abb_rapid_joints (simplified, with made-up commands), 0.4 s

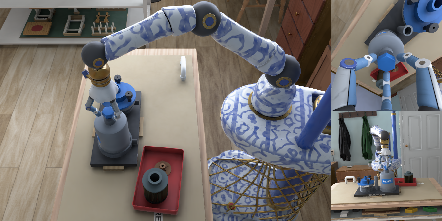R joints -5 51 35 59 -27 78 -172, 607 220 1040, 0 0 -100, -88 -47 0, 52, tips 0 -34 146, 29 17 146, -29 16 146. Torso joints 580. Base. Camera 268 817 1874, 14 -60 -78, -97 -23 0
MoveAbsJ [-5.1,50.6,35.4,59.5,-27.4,77.6,-172.4], v10, fine, tool0;
g_MoveTo 51.6;
Set_thumb [0.0,-33.8,146.2];
Set_index [29.1,17.1,146.5];
Set_middle [-29.4,16.5,146.1];
Set_torso [580.1];
Set_base [0.0,0.0,0.0];

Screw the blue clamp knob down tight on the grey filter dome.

MoveAbsJ [3.1,57.0,56.8,59.6,-45.1,82.8,-172.8], v300, fine, tool0;
g_MoveTo 51.9;
Set_thumb [0.0,-33.7,146.2];
Set_index [28.7,17.6,146.4];
Set_middle [-30.4,17.1,146.2];
Set_torso [581.1];
